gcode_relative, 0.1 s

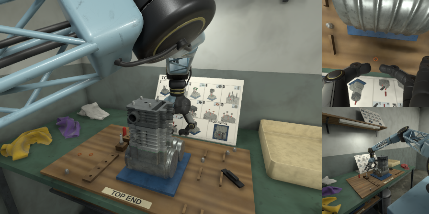R 848 -128 60, 0 0 -100, -16 99 0, 20, tips 0 -23 158, 30 123 158, 0 20 160, -30 125 156. Base. Camera 204 -407 442, 82 45 -35, 48 -88 -1

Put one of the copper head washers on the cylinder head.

G91 G1 X0.5 Y0.1 Z-6.5 A0.0 B0.0 C0.0 S19.4
